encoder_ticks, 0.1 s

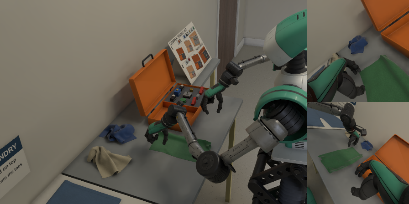R joints 52 70 -57 139 57 -61 46, 380 -118 931, -8 15 -99, 90 43 -1, 37, tips 14 20 125, 24 73 125, 6 73 126, -10 40 66, -21 39 59. L joints 51 29 -54 95 23 -78 54, 573 98 851, 0 -1 -100, -100 -6 0, 41, tips 15 -19 124, 23 -75 126, 6 -76 125, -10 -40 66, -21 -39 60. Torso joints 260. Base. Camera -12 1252 1838, 39 -76 -51, -90 -42 -6
2634,2849,1404,3631,2691,1359,2567,37,14,20,125,24,73,125,6,73,126,-10,40,66,-21,39,59,2629,2380,1430,3132,2311,1161,2663,41,15,-19,124,23,-75,126,6,-76,125,-10,-40,66,-21,-39,60,260,0,0,2048

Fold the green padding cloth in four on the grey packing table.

2646,2791,1396,3614,2664,1321,2584,37,14,20,125,24,73,125,6,73,126,-10,40,66,-21,39,59,2628,2398,1442,3124,2325,1179,2644,41,15,-19,124,23,-74,125,6,-76,125,-10,-41,65,-22,-39,59,260,-5,-14,2048
